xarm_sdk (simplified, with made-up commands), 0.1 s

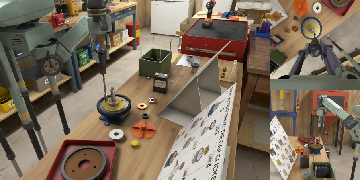R 568 -125 287, -1 -1 -100, -79 -61 1, 31. Base. Camera 856 -794 570, -20 83 -53, 98 22 -2
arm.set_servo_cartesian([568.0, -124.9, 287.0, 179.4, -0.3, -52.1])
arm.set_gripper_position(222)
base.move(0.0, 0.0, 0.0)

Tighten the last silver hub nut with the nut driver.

arm.set_servo_cartesian([569.1, -123.3, 287.0, 179.4, -0.3, -23.1])
arm.set_gripper_position(155)
base.move(0.0, 0.1, 0.0)
